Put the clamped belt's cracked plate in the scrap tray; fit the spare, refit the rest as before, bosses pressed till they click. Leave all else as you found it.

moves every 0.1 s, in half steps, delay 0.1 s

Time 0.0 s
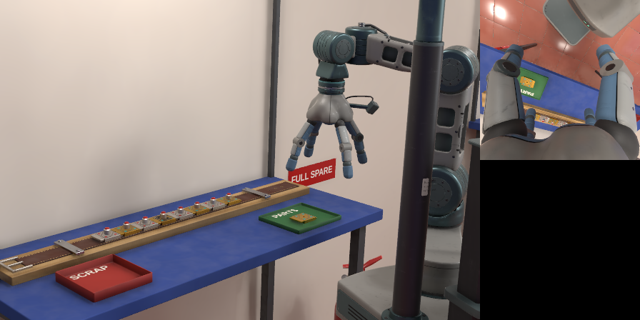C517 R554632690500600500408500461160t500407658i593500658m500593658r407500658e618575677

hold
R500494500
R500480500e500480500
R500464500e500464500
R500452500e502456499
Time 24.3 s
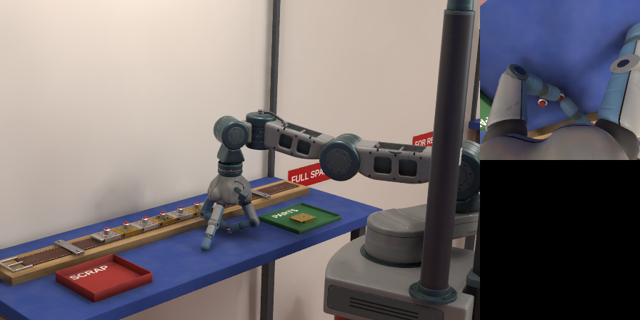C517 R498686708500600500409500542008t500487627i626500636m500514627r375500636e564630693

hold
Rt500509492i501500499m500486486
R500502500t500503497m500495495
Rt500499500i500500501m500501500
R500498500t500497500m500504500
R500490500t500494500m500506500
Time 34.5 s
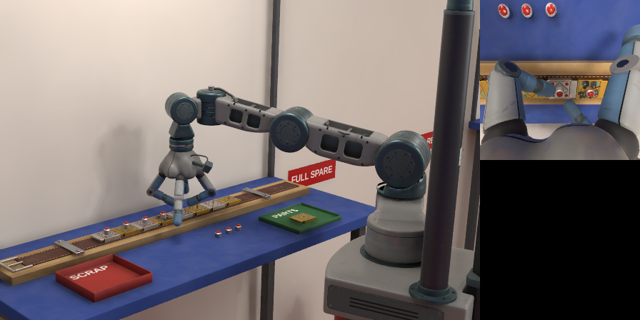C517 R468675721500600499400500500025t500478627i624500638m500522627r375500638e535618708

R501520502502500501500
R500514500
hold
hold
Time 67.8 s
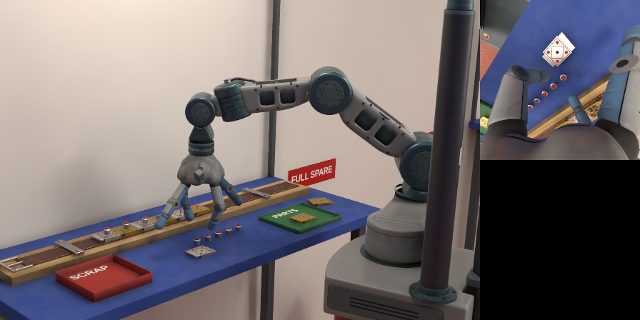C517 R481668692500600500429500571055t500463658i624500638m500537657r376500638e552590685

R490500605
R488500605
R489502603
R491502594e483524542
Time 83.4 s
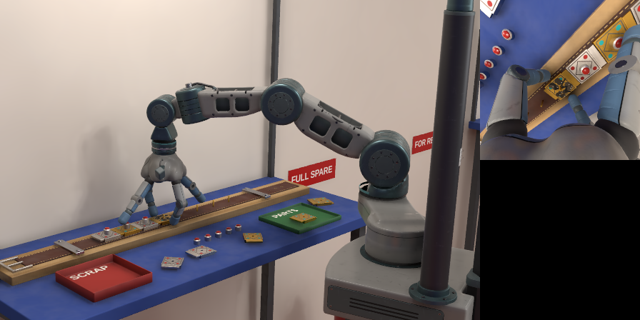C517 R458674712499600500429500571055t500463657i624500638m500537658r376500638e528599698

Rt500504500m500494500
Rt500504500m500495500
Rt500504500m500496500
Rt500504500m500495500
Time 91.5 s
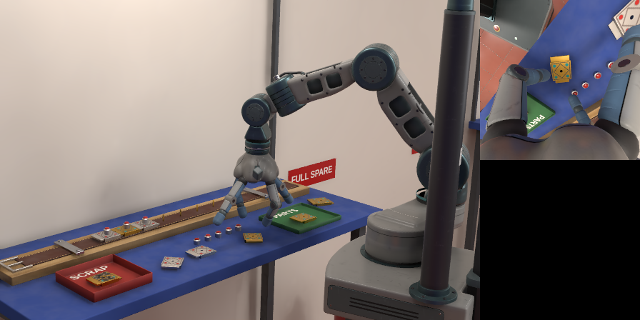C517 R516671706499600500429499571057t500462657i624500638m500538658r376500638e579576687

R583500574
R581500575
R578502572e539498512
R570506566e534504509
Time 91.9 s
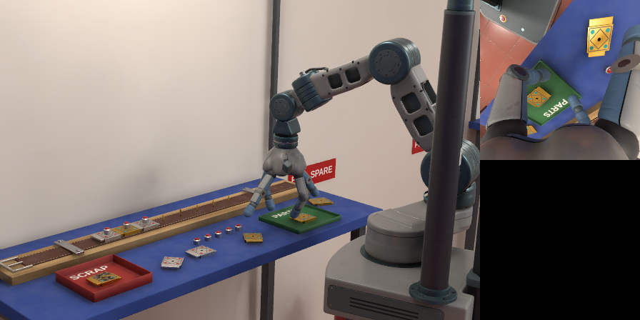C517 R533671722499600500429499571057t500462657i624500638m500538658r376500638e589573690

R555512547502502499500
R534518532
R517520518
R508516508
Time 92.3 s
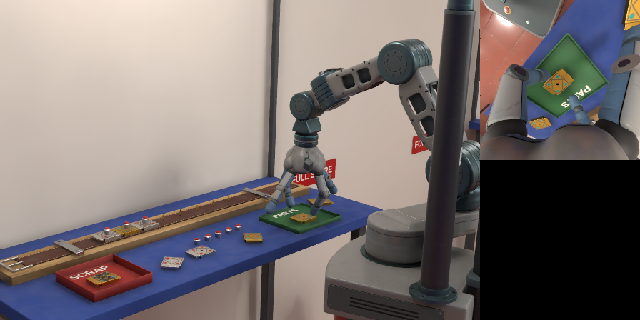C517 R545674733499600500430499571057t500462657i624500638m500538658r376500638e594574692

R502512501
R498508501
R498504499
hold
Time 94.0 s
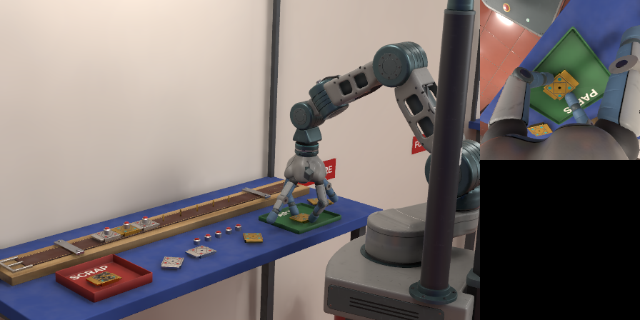C517 R546679734500600500430500571037t500472656i621500641m500528657r378500639e592576694

Rt500518492i493500505m500470484r507500505
R502510499i493500505m500477488r507500505
R504498499i493500505m500476487r506500504
R501482498t500514493i493500505m500475486r506500504
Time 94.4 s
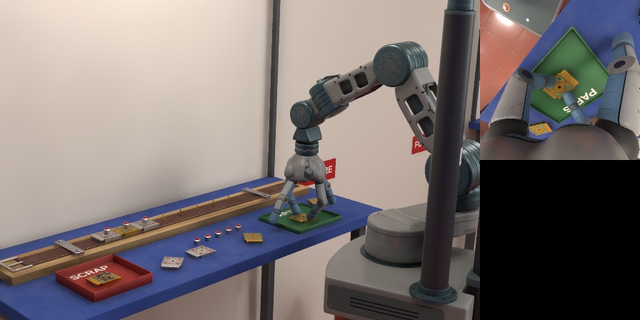C517 R545679734500600500430499571025t500477654i613500647m500522654r386500646e592576694

R495464497t500516492i493500504m500475485r506500504
R482452497i494500503m500474484r505500503
R456450490t500517491i495500502m500473483r506500503
R424454482500498500500t500518491i495500503m500472483r506500503
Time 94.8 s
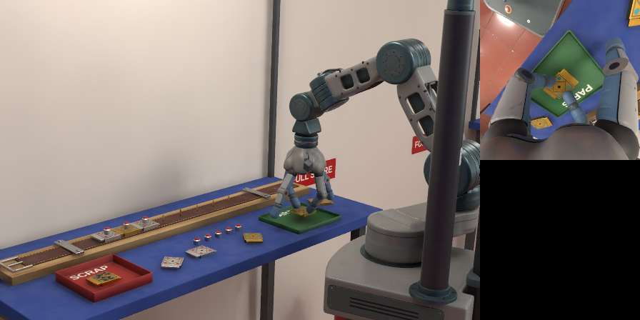C517 R544672733500600500430500571025t500477654i604500652m500521654r393500650e594573692

R404468477i496500502m500471482r505500503e450514508
R395484475
R393494474i497500501r503500502
R389500473t500519490r504500502
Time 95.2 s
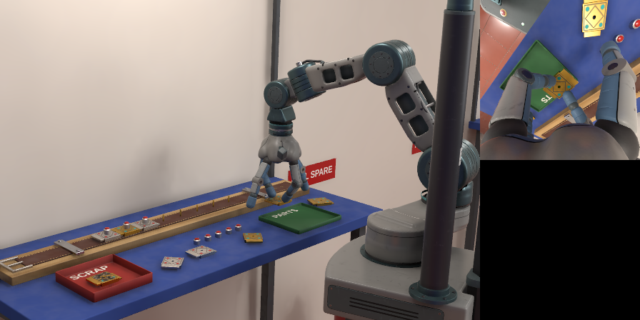C517 R526665729500600500429500571025t500477654i599500655m500521655r399500654e584575694

R389500473
R391500472
R393500474
R391500474e417538507
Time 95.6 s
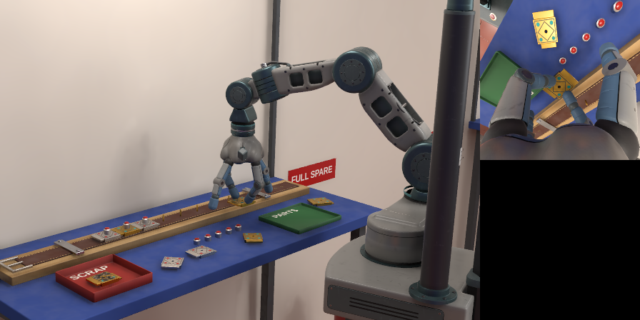C517 R503665723500600500429500571025t500477654i597500656m500521655r402500655e567581697

R391500474
R393500474
R393500474
R397500475
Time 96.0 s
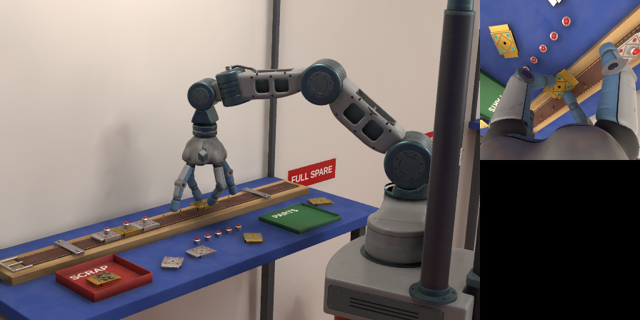C517 R479665717500600500429500571025t500477654i597500656m500521655r402500655e548588699

R415502478
R437504482
R459508488
R476510494
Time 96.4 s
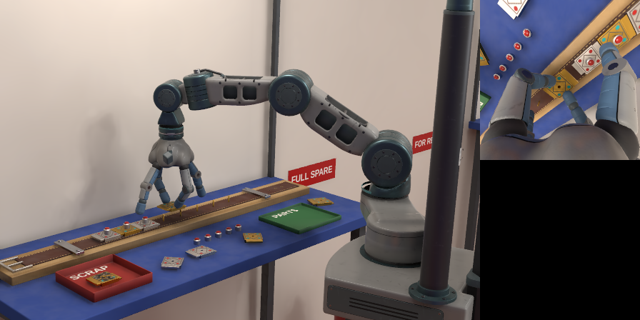C517 R461666713501600500429500571025t500477654i597500656m500521655r402500655e531594698

R487510499
R496508499
R500506500
hold
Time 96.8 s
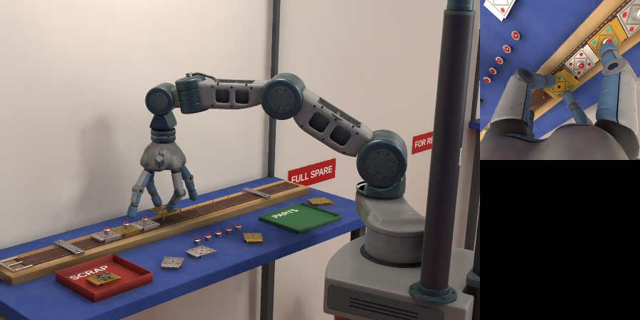C517 R458668712500600500429500571025t500477654i597500656m500521655r402500655e528596697

hold
hold
Rt500517492i515500492r485500492
hold
Ri514500491r486500491
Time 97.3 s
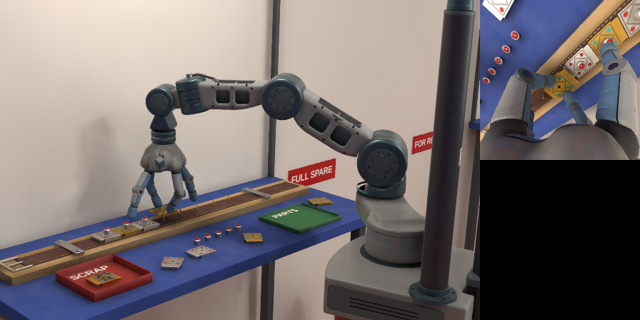C517 R458668712500600500429500571025t500477655i600500654m500521655r400500654e528596697

Ri512500491m500472482r489500492
Ri511500491r490500492
Ri512500490r489500491
Rt500519491r491500492
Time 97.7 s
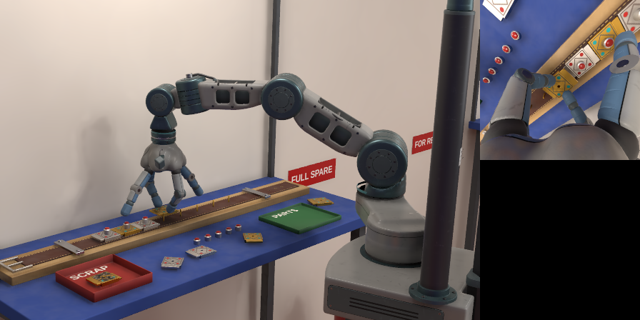C517 R458668712500600500429500571025t500476655i618500643m500520654r383500644e528596697

hold
hold
R497502503
R495506504500502500500
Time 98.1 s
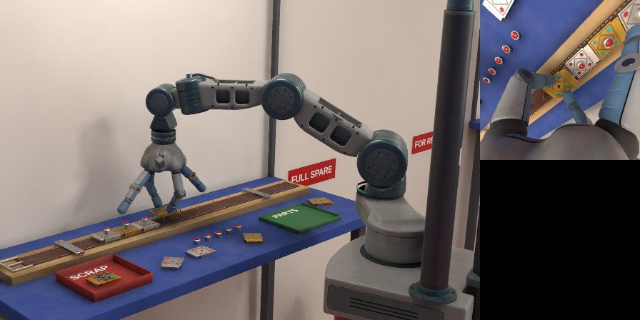C517 R458668712500600500429500571025t500476655i625500636m500520654r374500636e528596697

hold
R498502501
R500504500
R500508500
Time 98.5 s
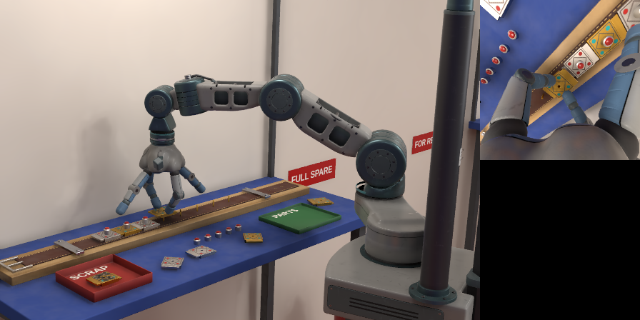C517 R457669712500600500430500571025t500476655i626500636m500520654r374500636e527597698

R500512500e504512501
R500514500
R500516500
R500516500
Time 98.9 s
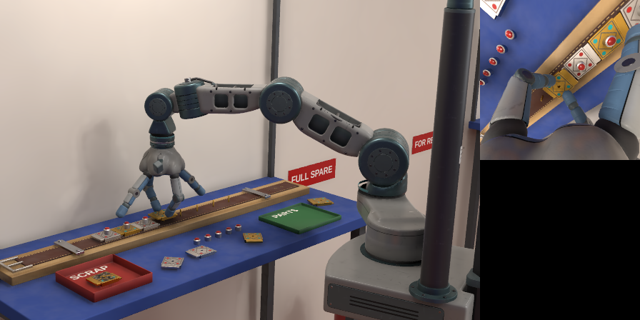C517 R457671712500600500430500571025t500476655i626500636m500520654r374500636e527599698

R500510500
R501504502
R500502500
hold
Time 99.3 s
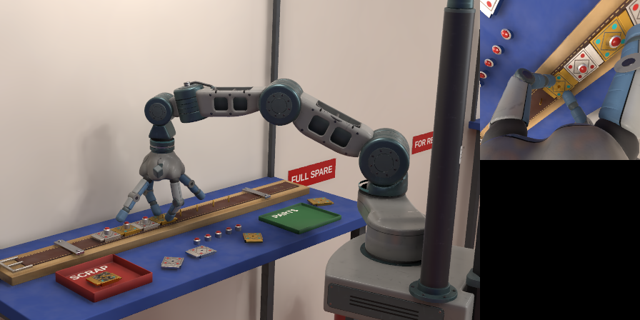C517 R457674712500600500430500571025t500476655i626500636m500520654r374500636e527599698

hold
R500502500t500510496m500485492
Rt500499500m500499500
Rt500498500m500502500
R500500500t500495500m500504500
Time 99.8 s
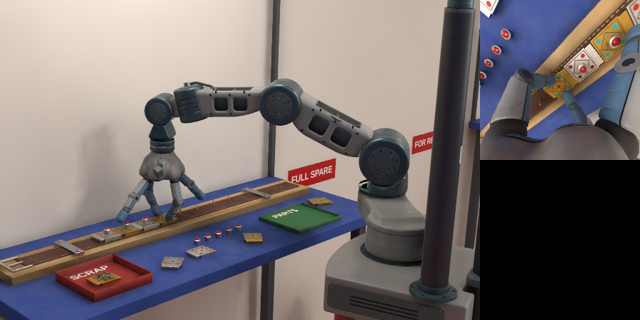C517 R457674712500600500430500571025t500476655i626500636m500520655r374500636e527599698

R500486500t500488501i500500501m500513501r501500501
R501472498500498500500t500485502i499500501m500513502
R503468482500492500500t500492502m500511502r502500502
R508474460500484500500i499500501m500507502
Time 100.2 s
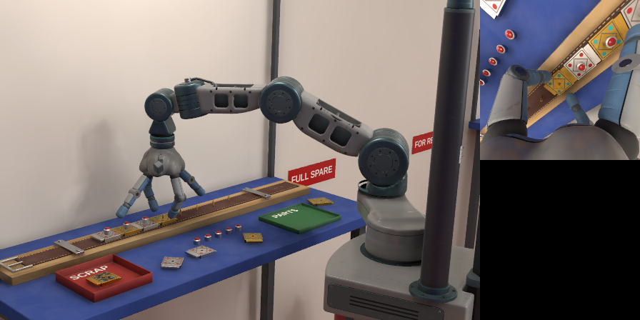C517 R457670712500600500429500570050t500463656i625500637m500532656r374500636e527598698

R514484430500474500500
R520492407500468500500
R522498392500464500500i499500501
R521500388500462500500m500501500e523490450
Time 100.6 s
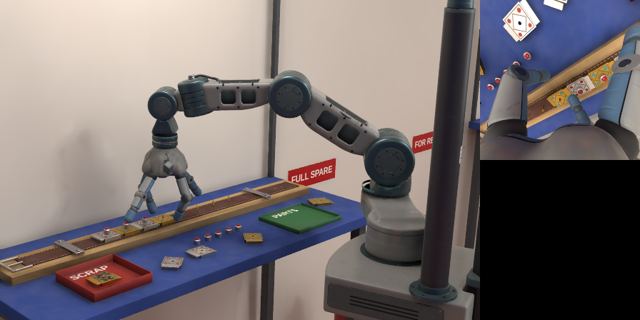C517 R460667696499600500417499555055t500463657i625500637m500536657r376500638e531594692

R523500388500460500500
R523502388500462500500
R522510392499464498500
R521522403499466498500
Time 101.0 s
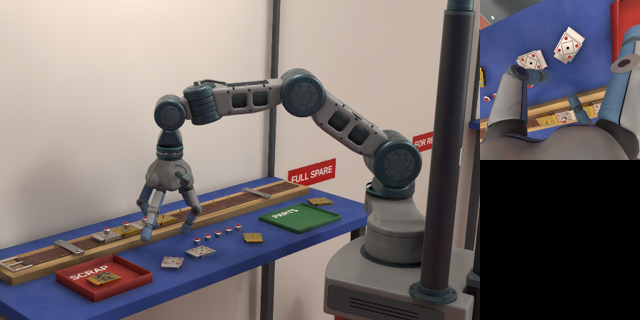C517 R465668672499600501404499529056t500463657i624500638m500537657r376500638e536591681

R514530430500472500500
R508534456500480500500
R503530481498488501500
R502524493498494501500
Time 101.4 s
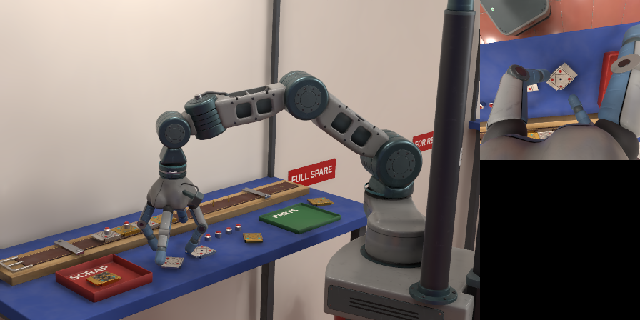C517 R467674659499600501401499511056t500463657i624500638m500537657r376500638e536591674

R501514498
R499510498
hold
hold
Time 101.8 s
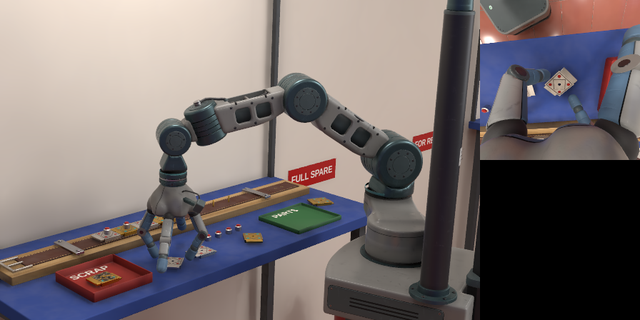C517 R467677658499600500400499510056t500463657i624500638m500537657r376500638e536592674

hold
R500510500499500498500t500505500m500495500
R500518500
R498520501t500505500m500495500
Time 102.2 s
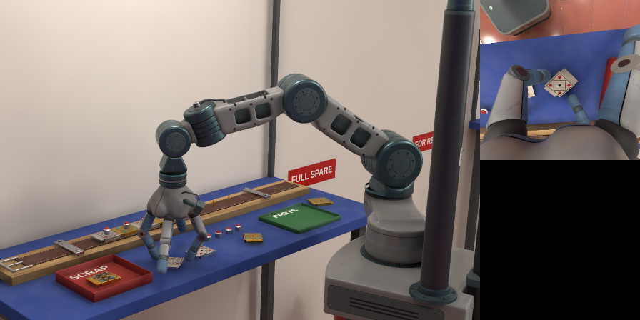C517 R468678658500600500400500510051t500465657i624500638m500535657r376500638e535592674

R500514500t500505500m500495500
R500508500t500505500m500495500
Rt500505500m500495500
Rt500505500m500498500
Rt500509496i497500502m500486494r503500503
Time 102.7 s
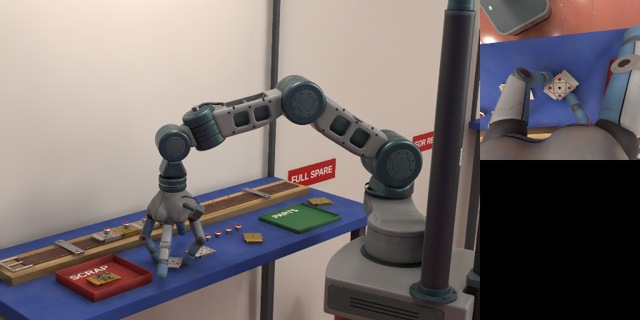C517 R468680658500600500400500510041t500470658i624500638m500530658r376500638e535593674

Rt500518491i493500506m500472486r505500505
Rt500524486m500462477r507500506
Rt500522489i493500505m500466481r507500505
R500508500t500515493i493500505m500473486r507500505
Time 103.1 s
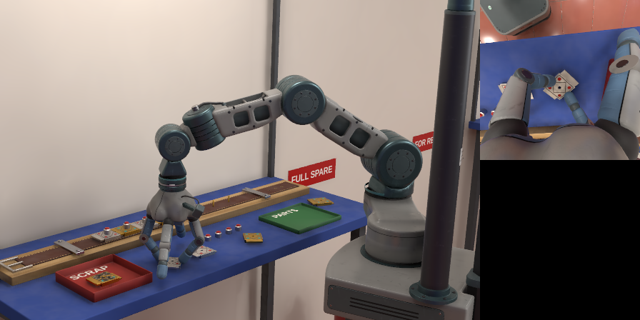C517 R467680658499600500400499510025t500478654i618500643m500522654r381500643e535593674

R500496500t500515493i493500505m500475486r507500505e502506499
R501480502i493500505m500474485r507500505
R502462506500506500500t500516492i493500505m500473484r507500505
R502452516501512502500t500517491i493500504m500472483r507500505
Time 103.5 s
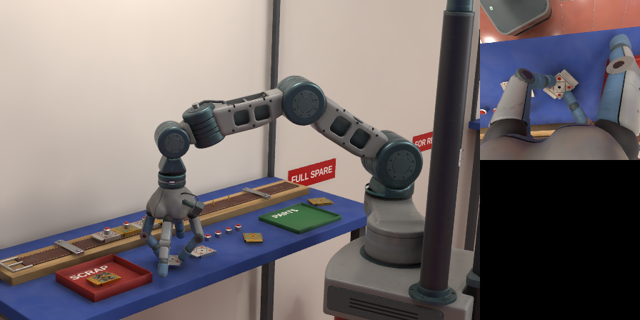C517 R467677658500600500401500510025t500477654i610500649m500522654r390500649e535593674

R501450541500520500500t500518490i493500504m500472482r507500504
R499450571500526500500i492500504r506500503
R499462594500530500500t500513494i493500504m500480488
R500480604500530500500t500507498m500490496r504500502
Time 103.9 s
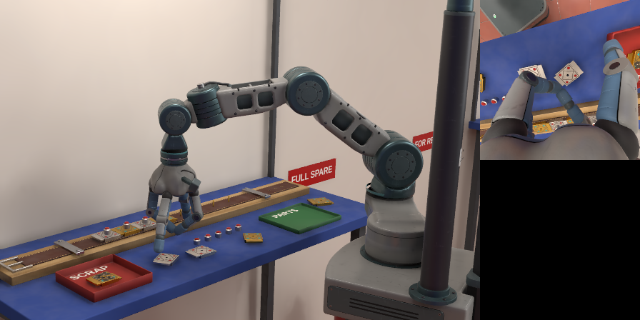C517 R467667669499600500403499526000t500490648i601500654m500503644r398500654e538589678

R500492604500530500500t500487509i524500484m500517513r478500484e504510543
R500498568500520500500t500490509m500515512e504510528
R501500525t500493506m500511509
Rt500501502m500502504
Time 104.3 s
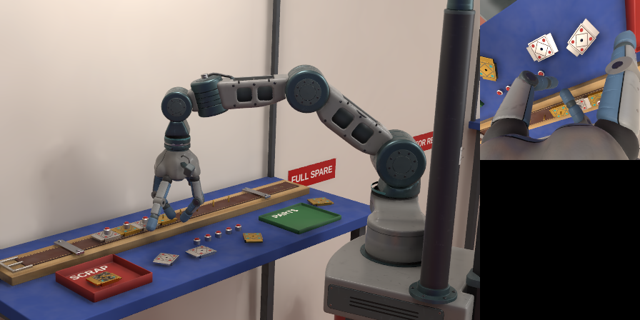C517 R468665687499600500409500542016t500480657i619500642m500515656r381500642e539589686

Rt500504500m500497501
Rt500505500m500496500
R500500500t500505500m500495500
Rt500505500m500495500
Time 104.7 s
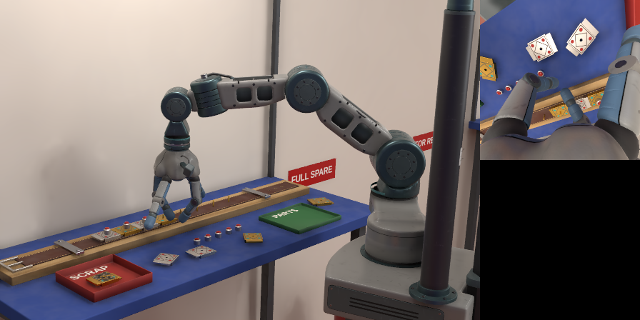C517 R467665686499600500409499542009t500485657i624500638m500513657r377500638e539589686

Rt500498500m500503500
R500496494t500483500m500518500
R498490486500498500500t500476500m500526500
R496488472500494500500t500481500
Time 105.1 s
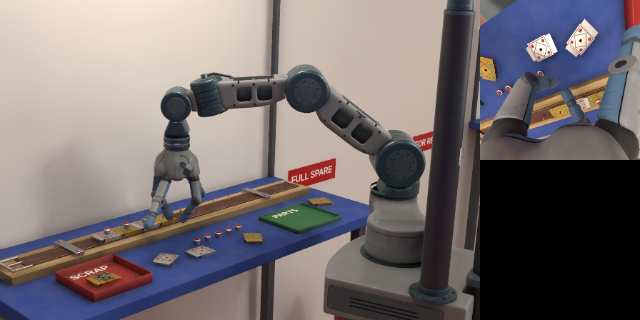C517 R467664685499600500409499542024t500477658i624500638m500520658r376500638e539589686

R493492458500492500500t500490500
R490500436500490500500
R488508418500488500500m500502500
R489526422499488498500
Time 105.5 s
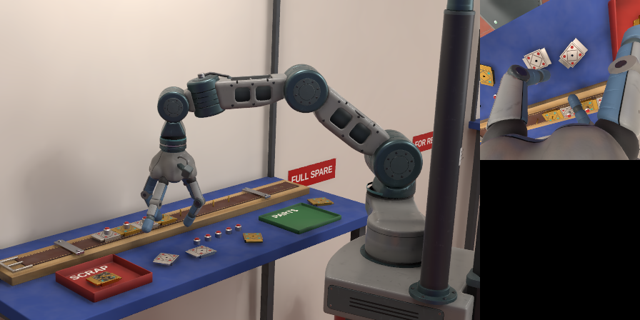C517 R466663675499600500407499536055t500463658i624500638m500537658r376500638e538588682

R492546440499488498500
R495552466500490500500e487524483
R498542484500492500500e493520491
R500528494e497516497
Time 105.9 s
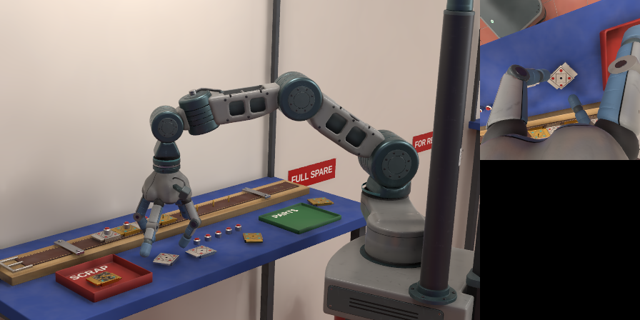C517 R464672664500600500404500528055t500463658i624500638m500537658r376500638e534592676

R499522498
R500514500
R500510500
hold
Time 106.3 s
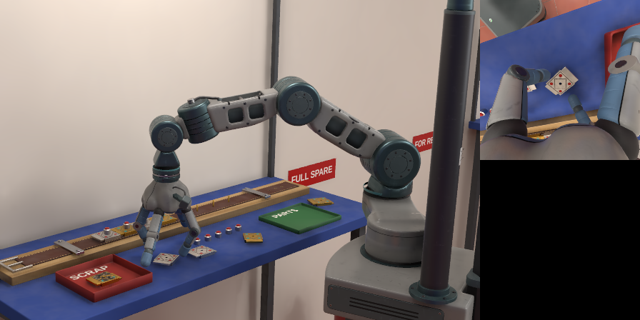C517 R464676663500600500404500527055t500463658i624500638m500537658r376500638e533594676

hold
hold
R500510500t500505500m500494500
R500520500
R500520500t500505500
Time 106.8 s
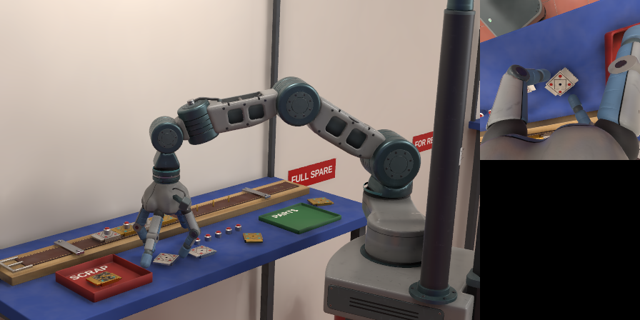C517 R464678663500600500404500527053t500464658i624500638m500536658r376500638e533595676

R500514500t500505500m500494500
R500508500t500505500m500494500
Rt500505500
Rt500504498m500493497
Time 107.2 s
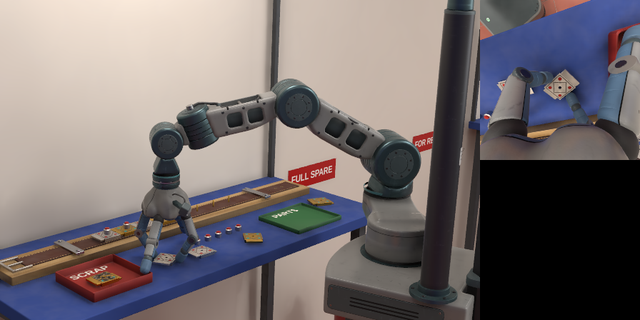C517 R464680663500600500404500527041t500470658i624500638m500530658r376500638e532596676

Rt500514494i497500502m500478490r502500502
Rt500522488i494500505m500466480r504500504
Rt500524487i493500506m500463477r506500505
Rt500520490i493500505m500467481r507500505
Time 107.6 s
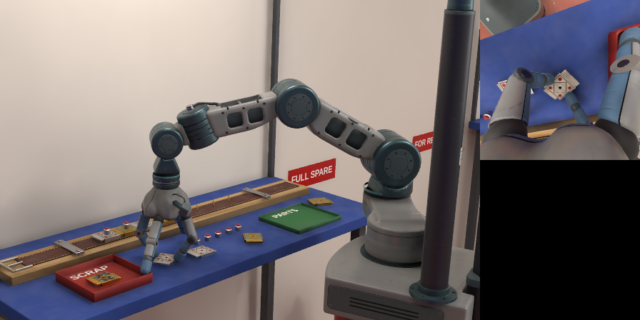C517 R464680663500600500404500527025t500478654i620500642m500522654r379500640e532596676

R502508501t500515493i493500505m500474485r507500505
R502496501t500516492i493500505m500473484r507500505
R502480501i493500505m500472484r506500504
R501464504500504500500t500517491i493500505m500471483r506500504
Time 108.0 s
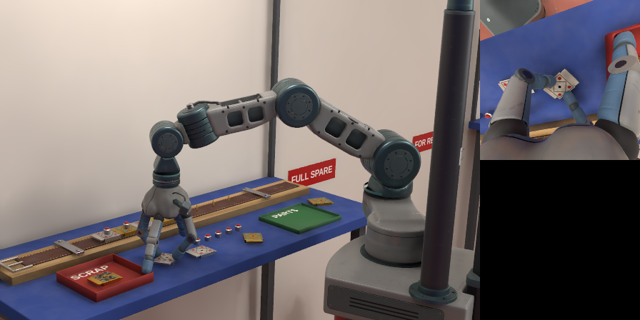C517 R464679663500600500404500527025t500477654i614500646m500522654r387500646e532595676

R501454512500510500500t500518491i493500505m500471482r506500504
R503450539500516500500i493500504r505500503
R504450565500520500500i493500504r506500503
R505462586500522500500i494500503r505500503e517494537
